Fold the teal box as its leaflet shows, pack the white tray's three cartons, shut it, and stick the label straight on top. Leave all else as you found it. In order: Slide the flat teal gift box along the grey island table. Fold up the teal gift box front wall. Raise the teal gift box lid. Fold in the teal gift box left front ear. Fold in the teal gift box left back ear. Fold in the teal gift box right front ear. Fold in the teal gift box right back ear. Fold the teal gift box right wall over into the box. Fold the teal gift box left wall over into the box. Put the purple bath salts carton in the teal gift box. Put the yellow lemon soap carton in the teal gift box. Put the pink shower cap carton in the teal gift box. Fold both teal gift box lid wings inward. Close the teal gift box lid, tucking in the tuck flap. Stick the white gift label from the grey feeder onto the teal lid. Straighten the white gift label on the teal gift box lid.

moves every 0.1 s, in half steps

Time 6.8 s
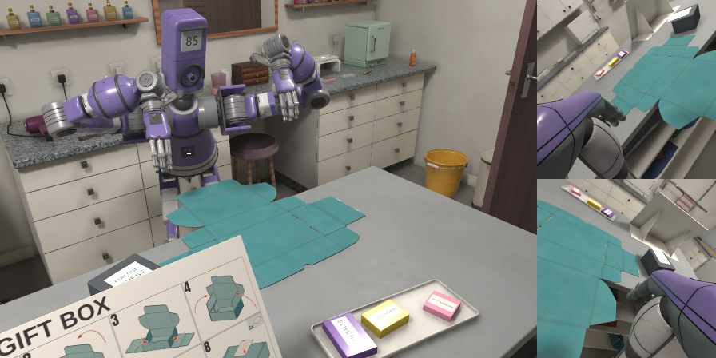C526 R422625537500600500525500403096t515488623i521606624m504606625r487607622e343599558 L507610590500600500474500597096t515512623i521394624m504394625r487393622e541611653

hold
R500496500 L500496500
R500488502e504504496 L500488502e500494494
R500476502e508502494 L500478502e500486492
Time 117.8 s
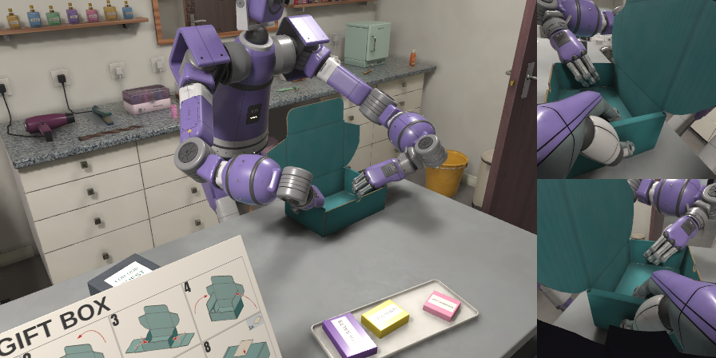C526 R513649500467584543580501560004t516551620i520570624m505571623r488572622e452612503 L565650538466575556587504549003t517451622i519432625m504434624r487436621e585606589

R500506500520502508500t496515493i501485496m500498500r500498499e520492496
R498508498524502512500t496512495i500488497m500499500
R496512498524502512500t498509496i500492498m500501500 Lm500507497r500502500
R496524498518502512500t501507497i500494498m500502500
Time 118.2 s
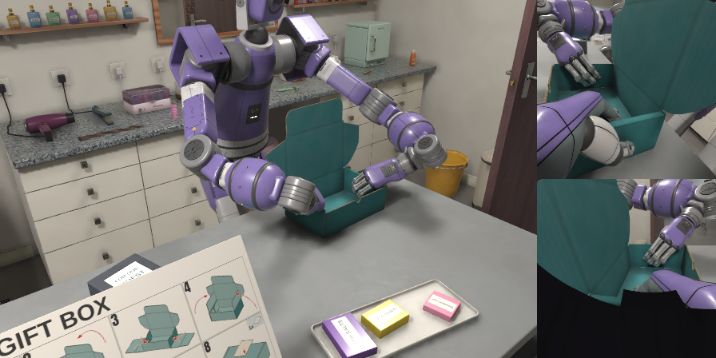C526 R513649501464577552581498559005t511550622i521569624m504571624r488571621e456610502 L565650538466575556587504548003t517451622i519432625m504433624r487436621e585606588

R496536498512502510500t506513495i500495499m500500501e518500502
R494538498t506512496i500496500m500500501 Lr500501500
Rt504511496
Rt502510497i499497500m500501500
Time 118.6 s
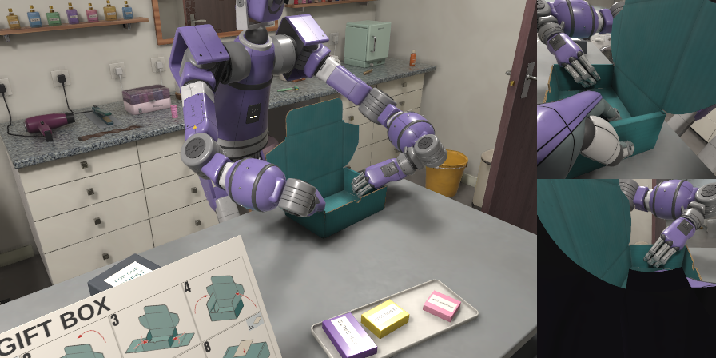C526 R513650500465578552580496560006t515550622i521570625m504571625r488570621e456609502 L565650538466575556587503549003t516451622i519432625m504433624r487435621e584606588

Rt501507498i499498499r500500501
Rt501505498i499499499m500502500
R494526502t501502499i500499500m500501500 L498514502t502481490i501513497m500504499r501500500
R494516500t500501499i500500501m500499500r500500499 L498510502t500498499i500501500m500501500r500501500
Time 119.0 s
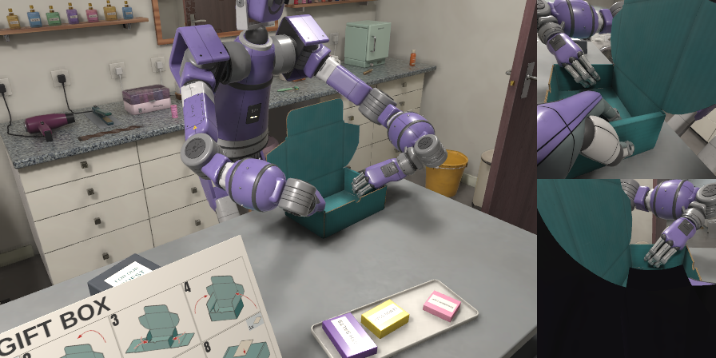C526 R513650500465578552579496561008t515549623i521570625m504573625r488570622e456610502 L565650538466575556587503549004t516451622i519432625m504433624r487435621e584606588

R494508500t500500499m500499500r500501499 L498504504t500501500i500499500m500499500r500499500
R494500500514506514500t500499500i500501500m500501500r500502499 L498498504t500501500i499499500m500498500r500498500
R498476500508506508500t501498500i500502500m500503500r500503500e490484490 L496478502504496500500t500501500i500499500m500498500r500497500
R504436502494506494500t501498500i500503500m500504500r500503500e464472482 L492444500490488494500t500502500i500498500m500498500r500497500
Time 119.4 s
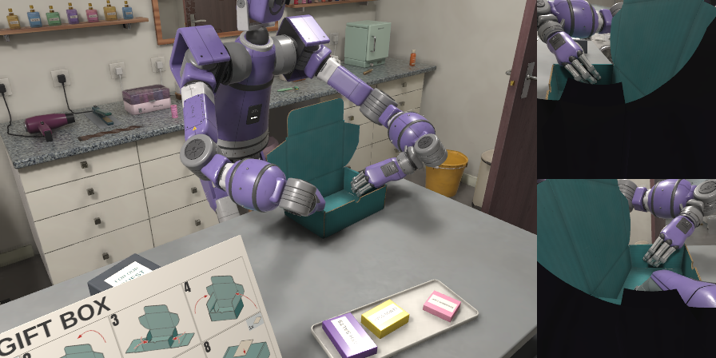C526 R513648500463576554580497559011t514547623i521572625m504574625r488572621e455609501 L564648538465574557587502550009t516454622i519429625m503431624r487433622e586606590

R508400504480506482500t501486501i500508500m500508500r500508501 L490414500478482490500t500515501i501492500m500492500r500493500
R506390504474508478500t501472501i500513500m500513501r500513501 L490402500472478488500t500530501i501486500m500486501r500488500
R496408494474514482500t501465500i500516500m500516501r500517501 L496406504470480490500t500532500i501486500m500486501r500488500e537472567
R482432474478524490500t500474500i500514500m500514500r500515500 L512406512466482494500t499519501i501492500m501492501r500493500
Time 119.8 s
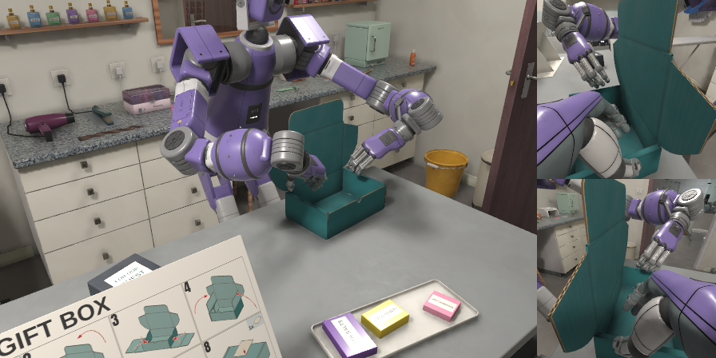C526 R514627500477588541583496555050t515521625i521585626m504587626r487586622e444602497 L563630537466587537580505560048t516480624i520416625m503418625r487421622e593602603

R471456462480530496500t500487500i500507500m500507500r500508500 L528406526466484498500t499506500i501499500m501498500r500499500
R463468457482534498500i500501500m500501500r500501500 L541408539464488502500t500500501i501503500m500502500
R461472457484536500500i500497500m500498500r500497500 L551410545462490503500i500504500m500504500
R461474455484536502500i500496500m500497500r500496500 L555410545462492505500i500504500m500504500
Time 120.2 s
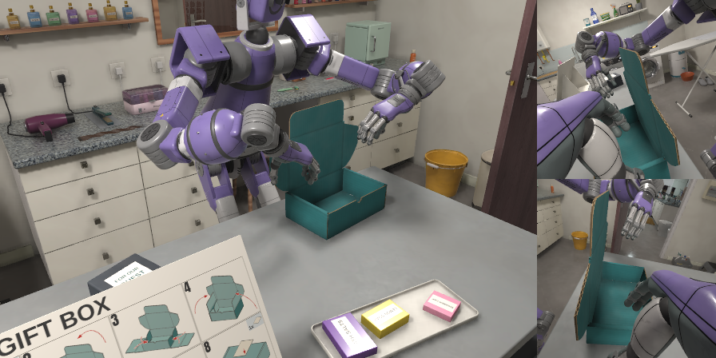C526 R508619491488594532594500534069t515508624i521591626m504593625r487592622e430598497 L570610543465593509574521564055t515486624i521417625m504417625r487420622e599596620

R461474455482536502500i500496500m500496500r500496500 L549418541466492506500i500504500m500503500
R461474453482536500500i500496500m500495500r500496500 L542434535472494504500
R461476453482536500500m500495500r500496500 L528456522480496502500
R463476455484536500500m500496500r500498500 L512480510
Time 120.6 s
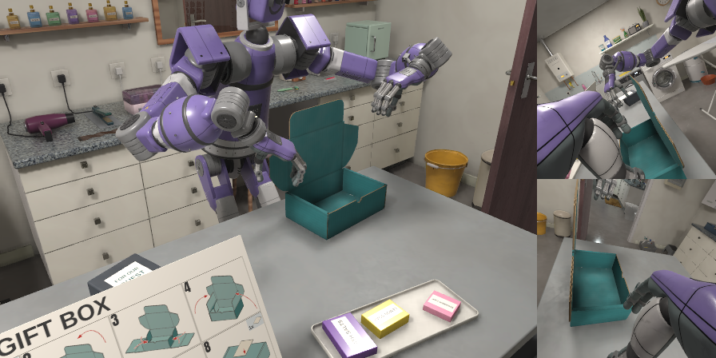C526 R500614481495597522600503508064t515508624i521586626m504588625r488587622e419592499 L579596550463592488570536562051t515486625i521420625m504420625r487420622e600591632

R463474455482536502500
R463474455482534502500
R463474455482534500500
R463476457482536500500
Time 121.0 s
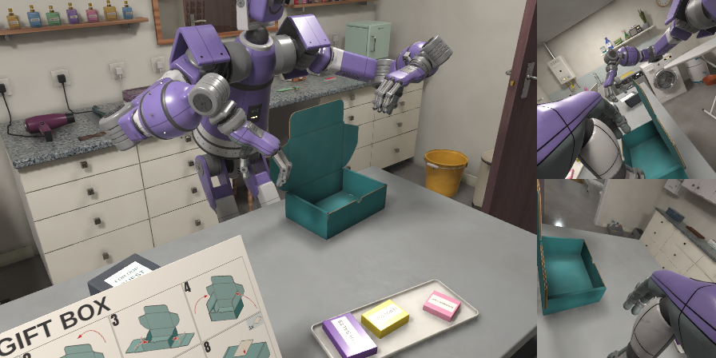C526 R494609472499599511599503485063t515508624i521586626m504586625r488586622e409587501 L579595550463592487570537561051t515486625i521420625m504420625r487420622e600591633

R465476460484534500500
R472482468488526502500
R482488478492518502500
R492496490496508500500
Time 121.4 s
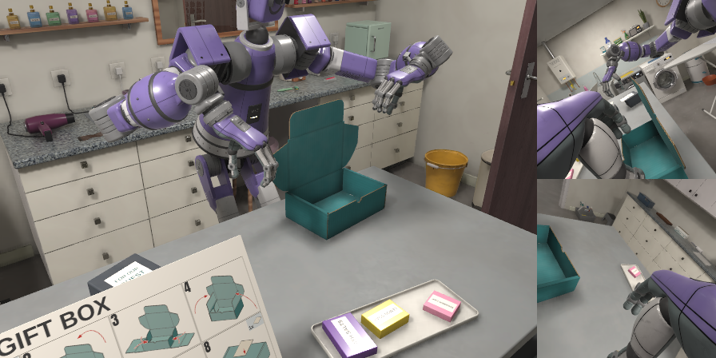C526 R487604464500600501593500463063t515508624i521586626m504586625r488586622e404583504 L579595550463592487570537561051t515486625i521420625m504420625r487420622e600591632

hold
hold
R500500500
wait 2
R500500502
hold
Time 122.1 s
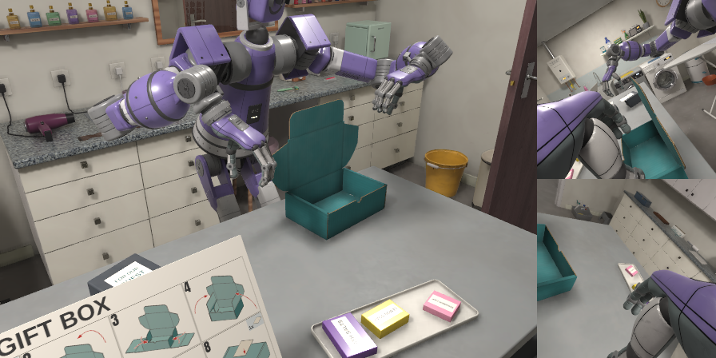C526 R486604463500600500592500462063t515508624i521586626m504586625r488586622e403582504 L579595550463592487570537561051t515486625i521420625m504420625r487420622e600591632

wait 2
B499499502
B499496509
L500500500 B498491521
B497485534
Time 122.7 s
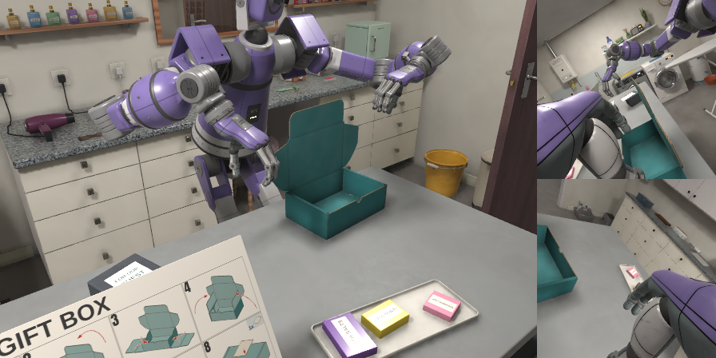C526 R489604463500600500593500464063t515508624i521586626m504586625r488586622e404582502 L579595552463592486568537563051t515486625i521420625m504420625r487420622e597591635

B495479545
B494475555
B494472563
B494468571
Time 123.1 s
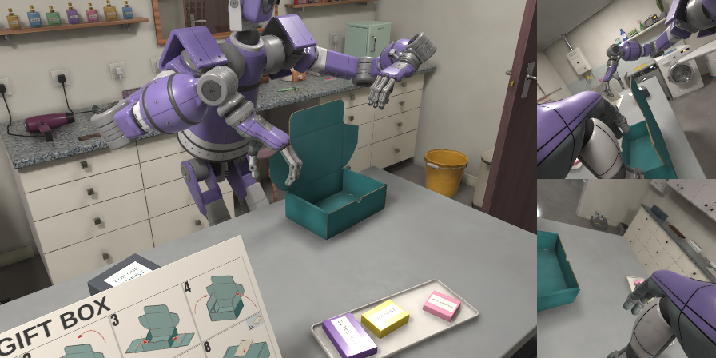C526 R499604462500600500597500476063t515508624i521586626m504586625r488586622e412582487 L577595562465592481560537571051t515486625i521420625m504420625r487420622e583591649

B494466576
R498502498 B493464579
B493464580
B493464581
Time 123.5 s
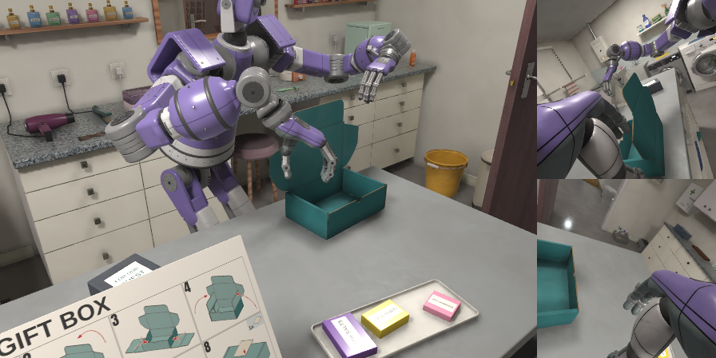C526 R519604464500600500600500501063t515508624i521586626m504586625r488586622e427582469 L571595580471592473540537584051t515486625i521420625m504420625r487420622e557591664

B493465579
B494466575
B494469568
B495473561
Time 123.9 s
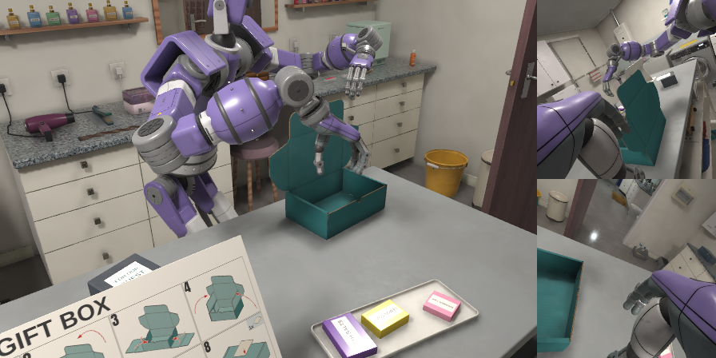C526 R535604470500600500598500521063t515508624i521586626m504586625r488586622e446582454 L562595593477592468523537590051t515486625i521420625m504420625r487420622e529591674

B495477552
B496481543
B496486531
B498492519
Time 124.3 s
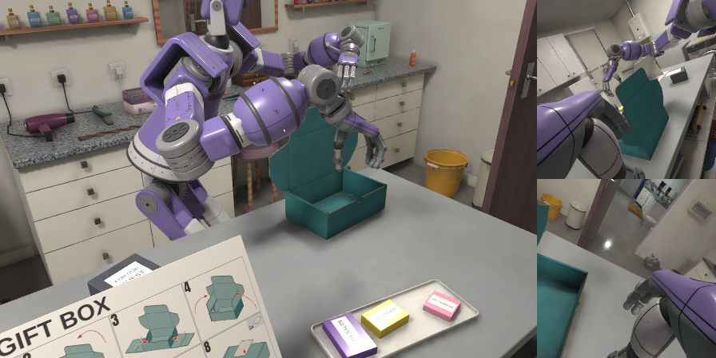C526 R546604475500600500593500536063t515508624i521586626m504586625r488586622e458582448 L554595602482592465509537593051t515486625i521420625m504420625r487420622e513591677

hold
hold
hold
hold
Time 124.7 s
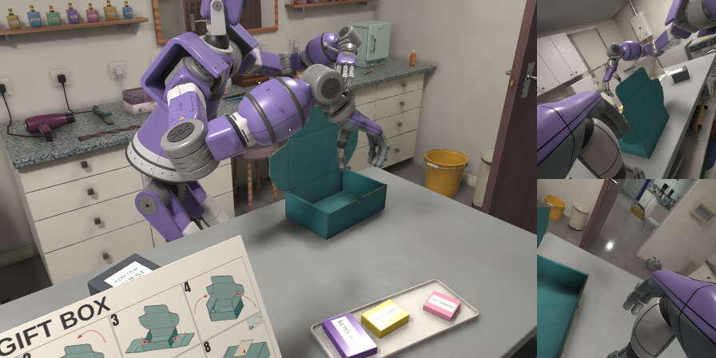C526 R547604477500600500593500537063t515508624i521586626m504586625r488586622e459582448 L554595603482592465507537593051t515486625i521420625m504420625r487420622e511591677

hold
hold
hold
R500502500 L500502500
R500514500e504518500 L500514500e504524492
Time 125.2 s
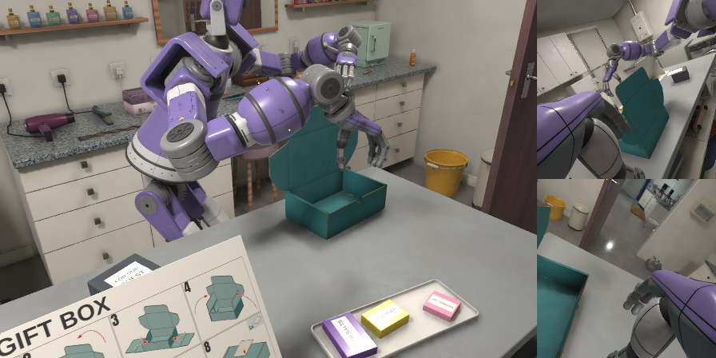C526 R547604477500600500593500537063t515508624i521586626m504586625r488586622e459582448 L554595603482592465507537593051t515486625i521420625m504420625r487420622e511591677

R500532500500500502500e506540500 L500530500500500502500e508554486
R500548500e508556500 L500548500e510574484
R500554500e504560500 L502554500e508576486
R500552500e502556500 L500552500e506572488
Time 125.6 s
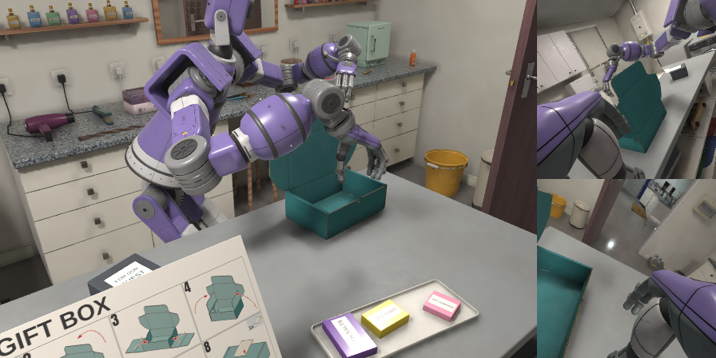C526 R547613477499600500593501537063t515508624i521586626m504586625r488586622e460592448 L554604603482592465507537593051t515486625i521420625m504420625r487420622e512604674

R500546500e502550498 L498546500e506564490
R500542500e502548498 L500542500e506558492
R500542500e502548498 L500542500e506556492
R500536500e502544498 L500536500e506550492
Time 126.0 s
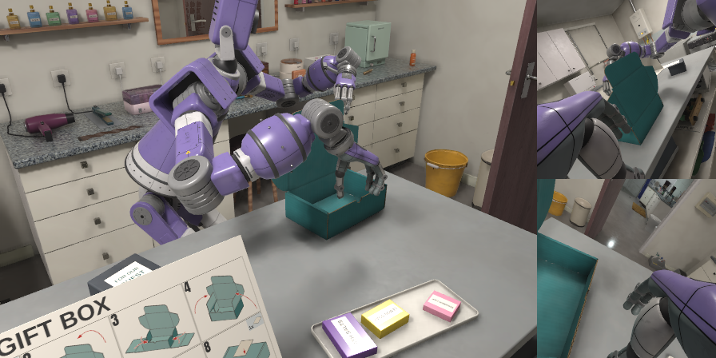C526 R547623477499600500593501537063t515508624i521586626m504586625r488586622e460603447 L554614603482592465507537593051t515486625i521420625m504420625r487420622e513617672

R500536500e502544498 L500536500e506550492
R500532500e504544498 L500532500e508548492
R500520500500500498500e506538500 L500522500500500498500e510542492
Le508522494
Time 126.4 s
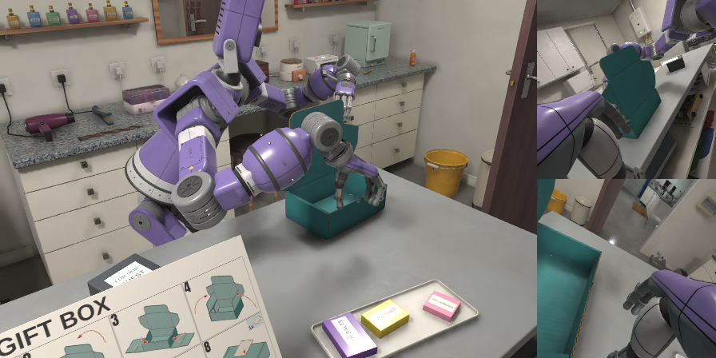C526 R547629477499600500593501537063t515508624i521586626m504586625r488586622e461611447 L554620603482592465507537593051t515486625i521420625m504420625r487420622e515627671

hold
L500498500
hold
hold
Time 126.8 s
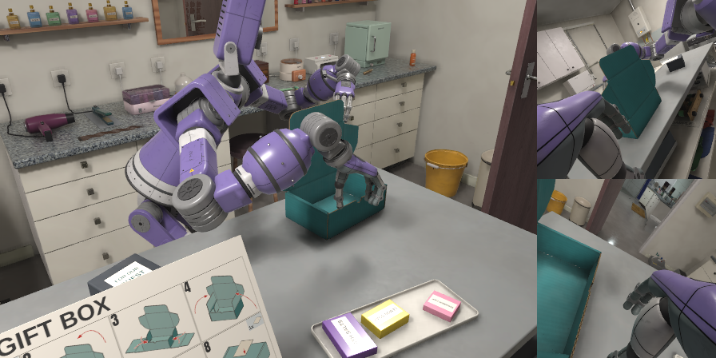C526 R547629477500600500593500537063t515508624i521586626m504586625r488586622e461612447 L554620603483592465507537593051t515486625i521420625m504420625r487420622e515627671

R496504486500508500500t500495500i500505500m500505500r500505500
R492504470500518500500t500489500i500511500m500511500r500511500
R489506452500530500500t500484500i500515500m500515500r500513500
R487508440500538500500t500486499m500514500r500511500
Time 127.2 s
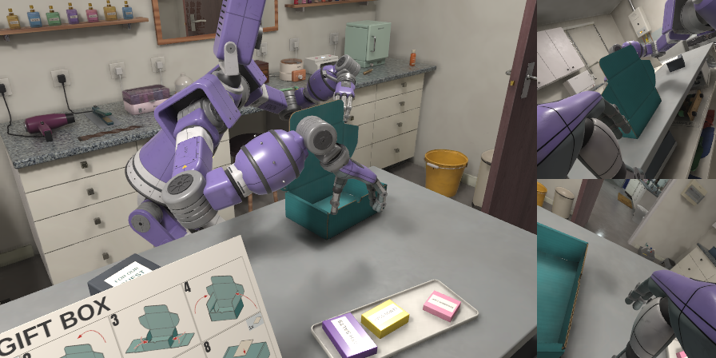C526 R546630471500600500597500526085t515497625i521597626m504596626r487597622e456609446 L554620603483592465507537593051t515486625i521420625m504420625r487420622e515627671

R487508434500540500500i500507499r500509500
R485508432500540502500
R485510432500540502500e458440495
R487510434498540500500e472474500
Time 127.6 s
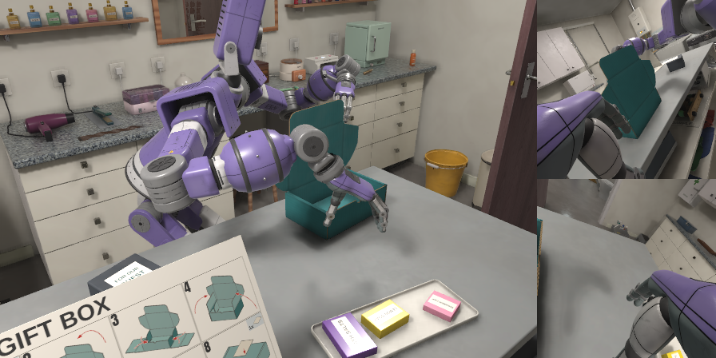C526 R543631457499600501600501497096t515489623i521604625m504605626r487606622e447599445 L554620603483592465507537593051t515486625i521420625m504420625r487420622e515627671

R487510432498540500500e486520504
R487512430500540500500e492542506
R487512430500540500500e494528504
R487512430498540500500
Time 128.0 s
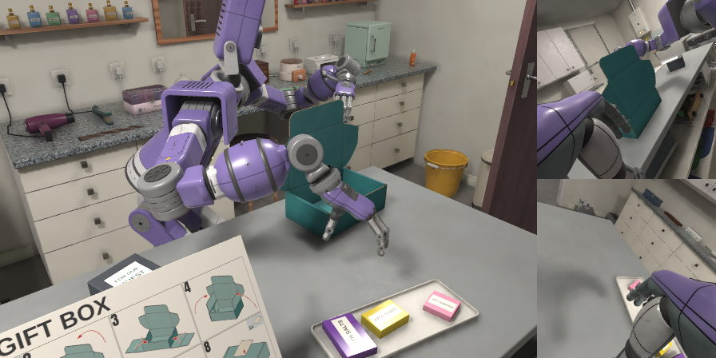C526 R540634440500600501593500464096t515489623i521604625m504605626r487606622e445604445 L554620603482592465507537593051t515486625i521420625m504420625r487420622e515627671

R487512432498540500500
R487510430498540500500
R487512430500540502500
R487512428500540502500
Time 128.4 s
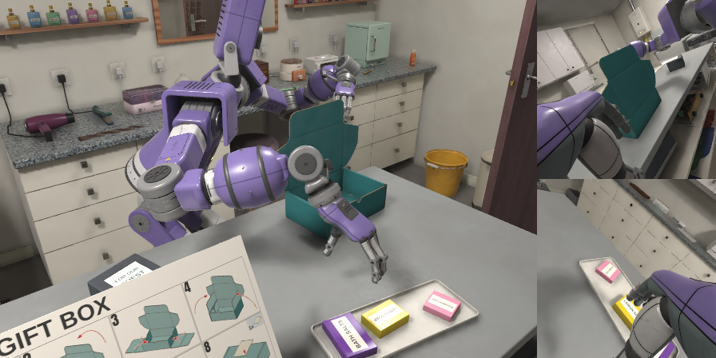C526 R538636426499600501579501439096t515489623i521604625m504605626r487606622e445604445 L554620603483592465507537593051t515486625i521420625m504420625r487420622e515627671

R487510430498540500500
R485510428498540500500e508492498
R485510428498540500500e516510500
R487512428500540500500e524524502
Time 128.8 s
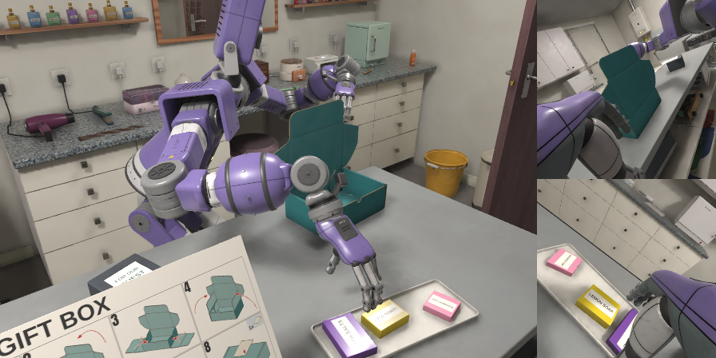C526 R535638412500600500561500421096t515489623i521604625m504605626r487606622e447602445 L554620603483592465507537593051t515486625i521420625m504420625r487420622e515627671

R489514430500540500500
R489516434498538500500
R491528452498528500500
R494538472498516500500
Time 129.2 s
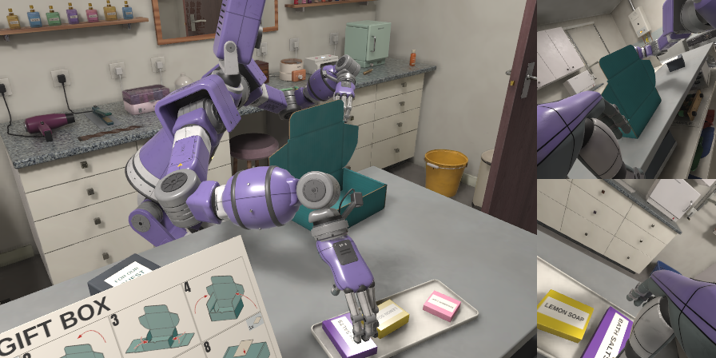C526 R533642399500600500539500408096t515489623i521604625m504605626r487606622e453608446 L554620603483592465507537593051t515486625i521420625m504420625r487420622e515627671

R496530488
hold
R500500500500500500500
hold
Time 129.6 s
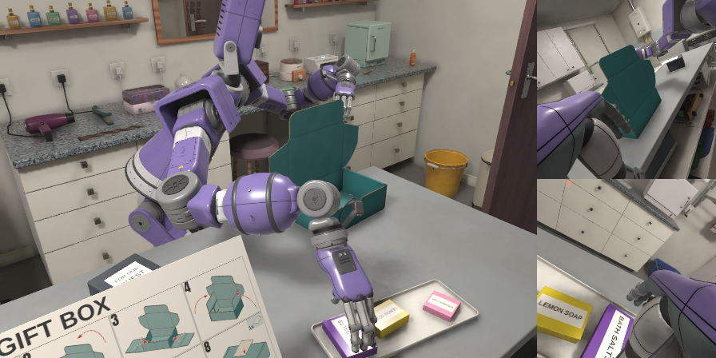C526 R533645398500600500536500407096t515489623i521604625m504605626r487606622e453610446 L554620603483592465507537593051t515486625i521420625m504420625r487420622e515627671

hold
R502508500498500500500
R502516500
R502526500
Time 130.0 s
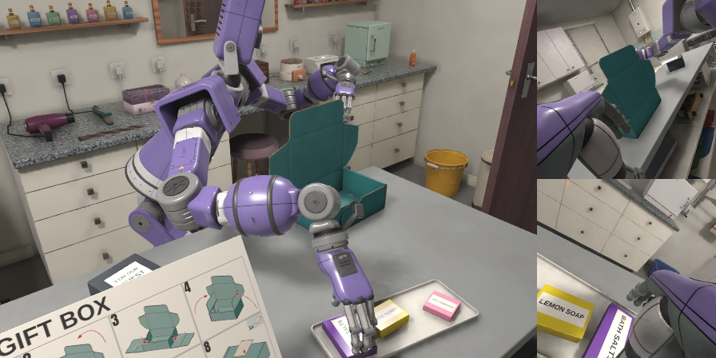C526 R533647398500600499536499407096t515489623i521604625m504605626r487606622e453610446 L554620603483592465507537593051t515486625i521420625m504420625r487420622e515627671

R502530500
R502530500
R500524500
hold
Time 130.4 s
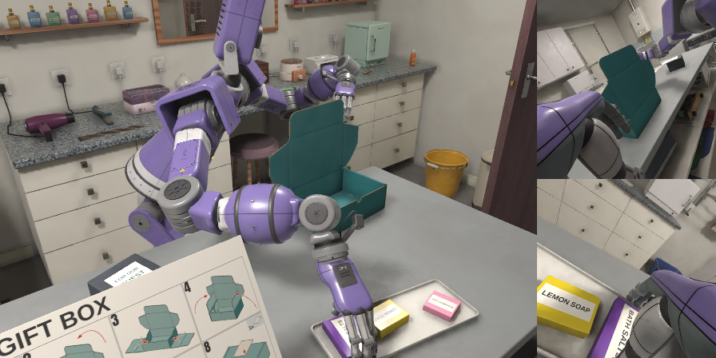C526 R533653398500600499536499407096t515489623i521604625m504605626r487606622e453613447 L554620603483592465507537593051t515486625i521420625m504420625r487420622e515627671

hold
R500500500
hold
Rt500501500i500495501m500498500r500498500
Rt500503501i500493501m500496500r500496500
Rt500504501i500494500m500496500
Rt500507501i500496500m500496500r500496499
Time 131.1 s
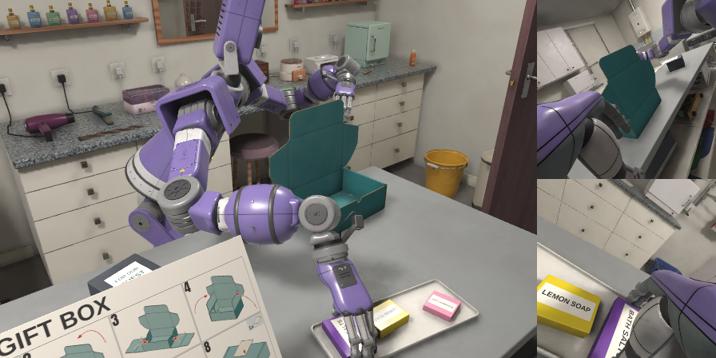C526 R533653398500600499536499407093t515491624i521598626m504601626r488602622e453613447 L554620603483592465507537593051t515486625i521420625m504420625r487420622e515627671

Rt500501500i500501500m500496500r500496500
R500500500m500496500r500496500
Rm500495500r500495500
Rt500505501i500498500m500501500r500495500
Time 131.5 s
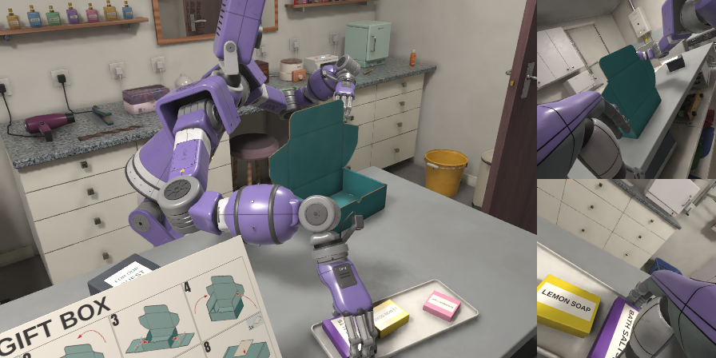C526 R533653398500600499536499407092t515492624i521599625m504597625r488597622e453613447 L554620603483592465507537593051t515486625i521420625m504420625r487420622e515627671

Rt500511502i500495501m500501500
Rt500516503i500493501m500499500r500499500
Rt500514502m500497500r500498500
Rt499512502i500493501r500497500
